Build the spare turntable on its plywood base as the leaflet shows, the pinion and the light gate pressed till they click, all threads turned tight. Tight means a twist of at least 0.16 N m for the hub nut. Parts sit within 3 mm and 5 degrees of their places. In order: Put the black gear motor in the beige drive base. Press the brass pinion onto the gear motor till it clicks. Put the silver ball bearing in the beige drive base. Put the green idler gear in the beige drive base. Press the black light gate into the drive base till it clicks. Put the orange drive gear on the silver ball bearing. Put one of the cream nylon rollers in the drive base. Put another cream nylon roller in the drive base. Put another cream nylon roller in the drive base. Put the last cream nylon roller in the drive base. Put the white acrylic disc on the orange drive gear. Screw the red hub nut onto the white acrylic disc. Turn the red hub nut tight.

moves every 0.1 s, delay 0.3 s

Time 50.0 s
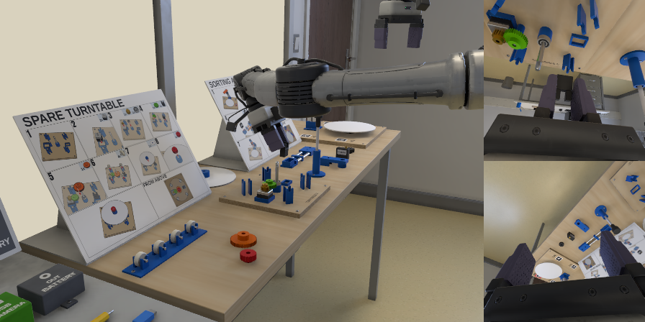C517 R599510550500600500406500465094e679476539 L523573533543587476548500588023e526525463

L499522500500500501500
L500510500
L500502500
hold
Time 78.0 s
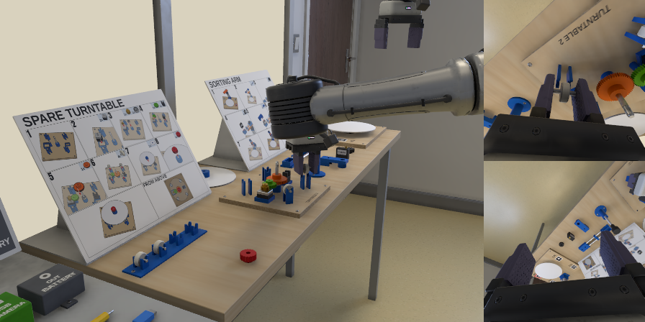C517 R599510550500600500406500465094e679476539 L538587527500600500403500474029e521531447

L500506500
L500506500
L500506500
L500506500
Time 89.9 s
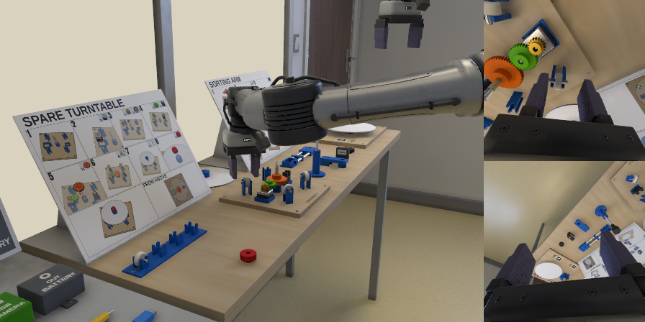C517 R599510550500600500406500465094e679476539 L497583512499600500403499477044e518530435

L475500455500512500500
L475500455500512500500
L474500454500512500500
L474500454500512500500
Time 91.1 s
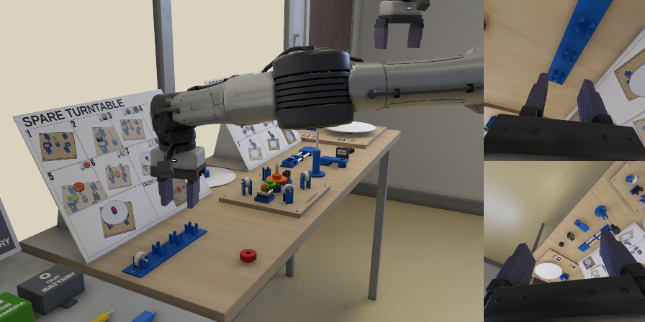C517 R599510550500600500406500465094e679476539 L465580455500600500404500529044e520517398

L479513462500510500500
L485520473500508501500
L492524486500504501500
L497519495
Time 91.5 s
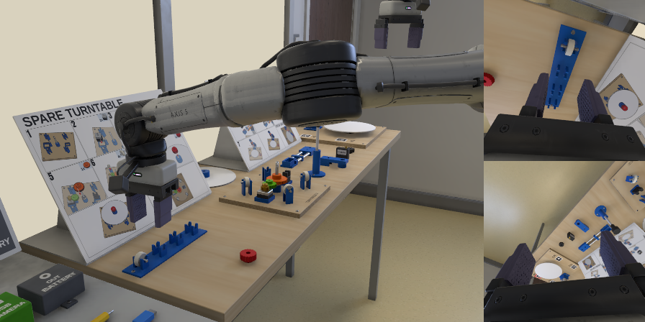C517 R599510550500600500406500465094e679476539 L454582437501600500410500544044e521515395

L500509499
hold
hold
L500501500
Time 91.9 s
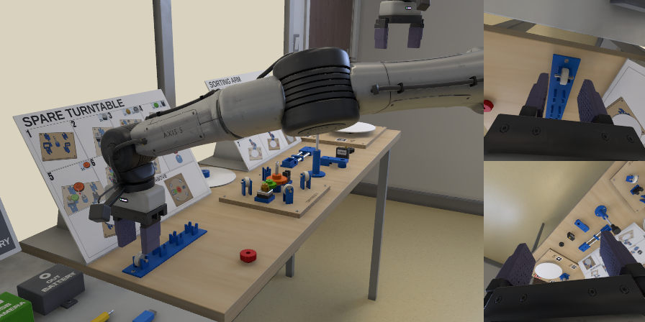C517 R599510550500600500406500465094e679476539 L450590431500600500413500549044e520517397

L500509501
L500517502
L500520502
L500517500
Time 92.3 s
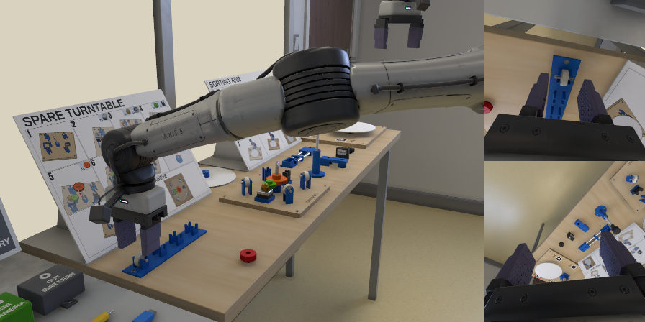C517 R599510550500600500406500465094e679476539 L450591431500600500413500549044e520517397

L500510500
L500503500
hold
hold
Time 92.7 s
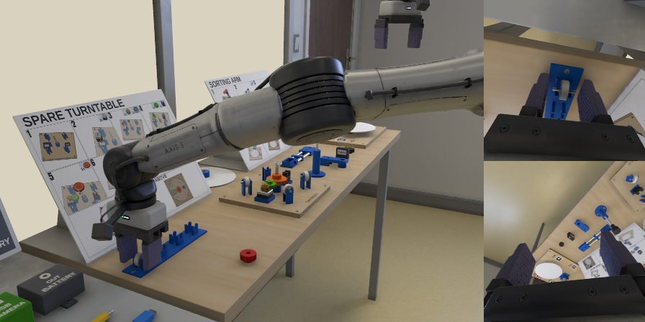C517 R599510550500600500406500465094e679476539 L451598431500600500413500549044e519521400

L500500500500501500472
hold
hold
hold
hold
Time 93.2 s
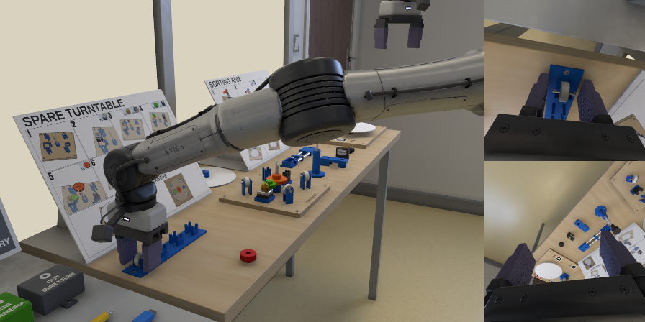C517 R599510550500600500406500465094e679476539 L451598431500600500413500550044e519521400

hold
hold
hold
L501492501
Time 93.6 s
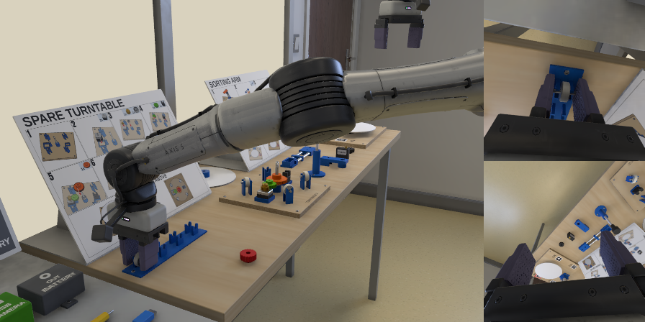C517 R599510550500600500406500465094e679476539 L451598431500600500413500550029e519521400

L502479503
L505468510500502500500
L512465522500504499500
L519471534500507499500
L523484542500509500500
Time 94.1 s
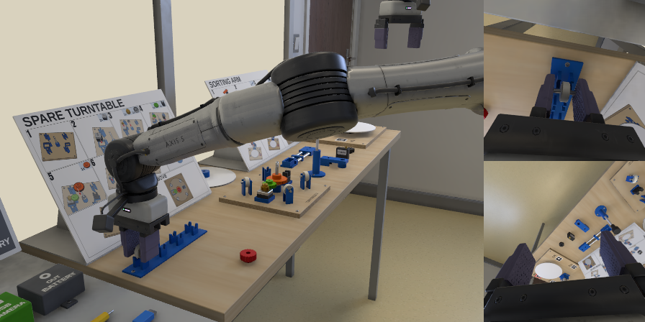C517 R599510550500600500406500465094e679476539 L451593432500600500413499550029e520519398

L525495545500509500500
L526499547500509500500
L526500547500509500500
L526500547500510499500
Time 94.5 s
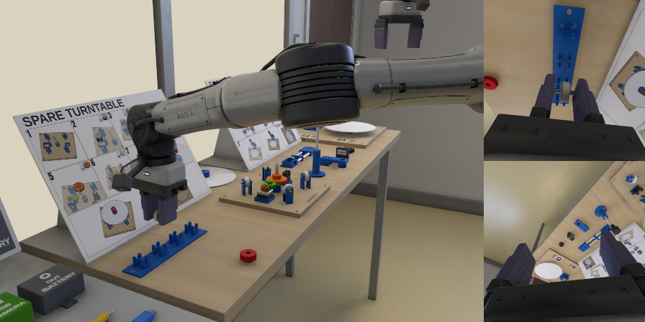C517 R599510550500600500406500465094e679476539 L460583447500600500419500559029e520515396

L525500546500510499500
L525500546500509500500e495508522
L526501547500509500500e496506524
L526500547501510500500e496508527
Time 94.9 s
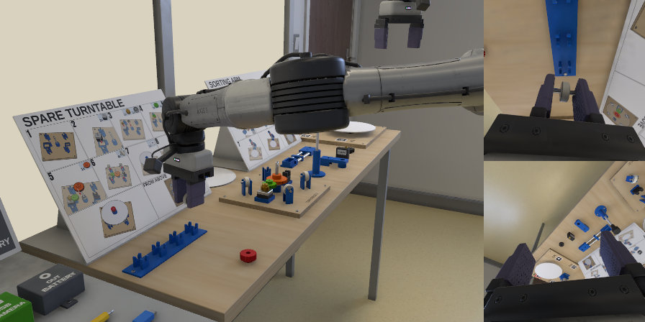C517 R599510550500600500406500465094e679476539 L471582467500600500428500570029e519519401

L526500546500510500500
L526500546500510500500
L526500547500509500500
L526500547500509500500
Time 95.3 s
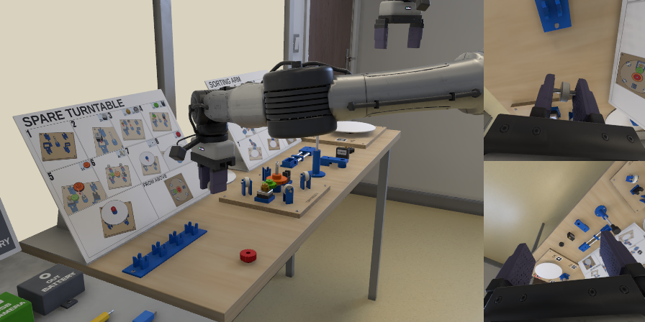C517 R599510550500600500406500465094e679476539 L482583486500600500439500579029e517522412

L526500547500510500500
L525500546500510500500
L526500546500509500500
L526500547501509500500
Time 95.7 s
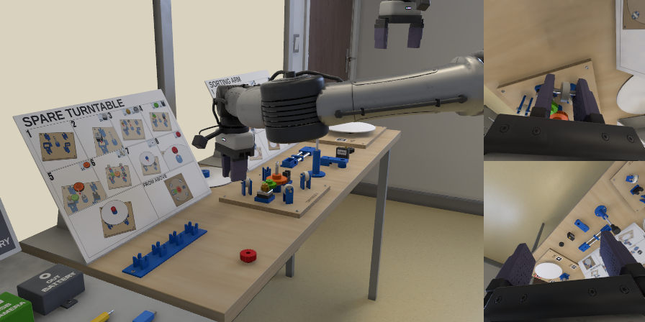C517 R599510550500600500406500465094e679476539 L494583506500600500451500587029e517527426

L526500547501510500500e509502542
L526500546500510500500e512503543
L521503539500508500500e512503538
L515511527500505500500e511507526
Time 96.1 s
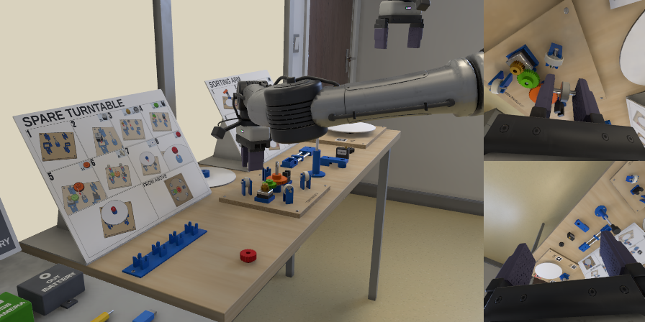C517 R599510550500600500406500465094e679476539 L505583525500600500463500593029e520531443

L508512514500503500500e507506515
L504507505
L500501501
hold
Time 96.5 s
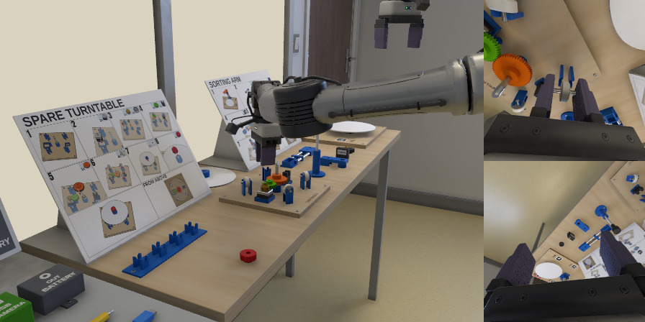C517 R599510550500600500406500465094e679476539 L514585540500600500473500596029e525533458

hold
L500501500
L500504500
L500506500
L500506500
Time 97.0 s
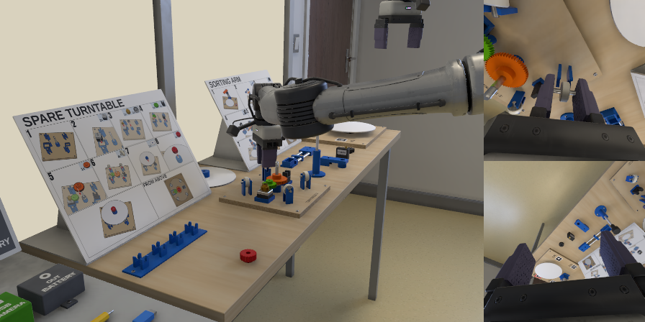C517 R599510550500600500406500465094e679476539 L514586541500600500474500597029e526534460

L501506500
L501506500
L500506500
L500506500
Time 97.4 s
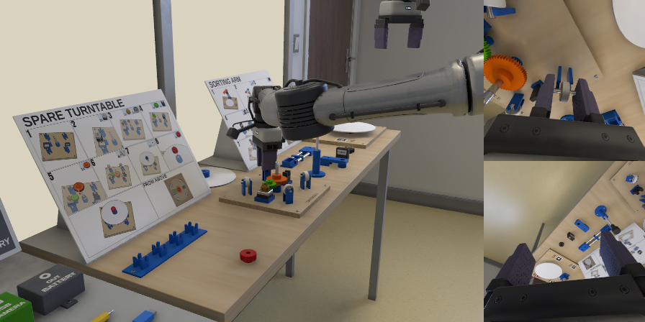C517 R599510550500600500406500465094e679476539 L514588541500600500474500597029e526534460

L500505500
L500505500
L500506500
L500505500
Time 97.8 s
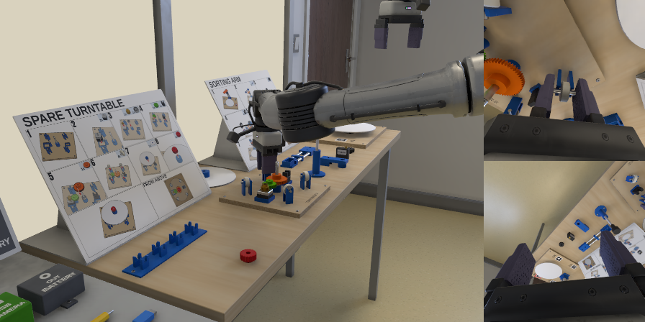C517 R599510550500600500406500465094e679476539 L514591540500600500474500597029e527536460

L500500500
hold
hold
hold
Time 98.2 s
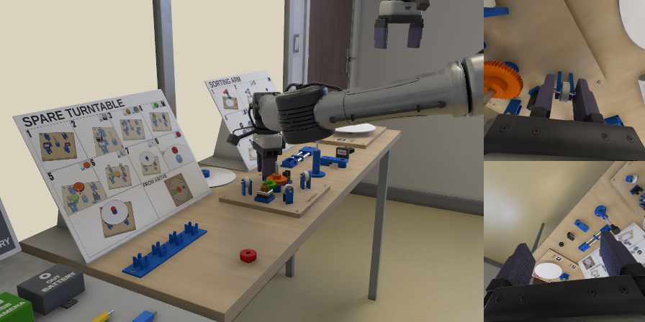C517 R598510550500600500406500465094e679476539 L514592540500600500474500597029e527536460

hold
hold
L500500500500500500517
hold
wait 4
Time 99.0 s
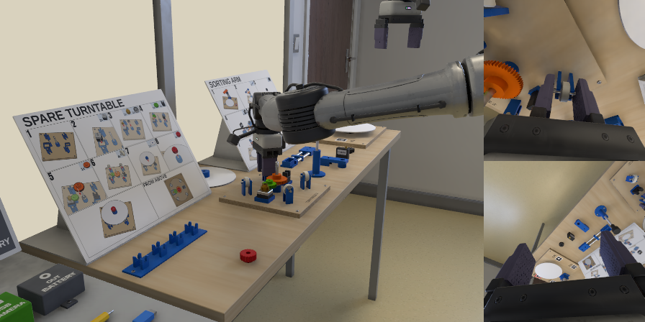C517 R599510550500600500406500465094e679476539 L514592540500600500474500597032e527536460

L500496500
L500482500
L500469500501497500500
L501464497501488498500
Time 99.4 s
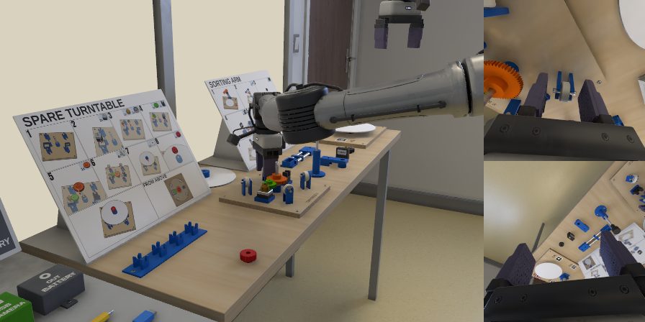C517 R599510550500600500406500465094e679476539 L514592540500600500474500597046e527536460

L502469494501478496500
L503478493502472496500
L503488493503469495500
L503493492503468495500
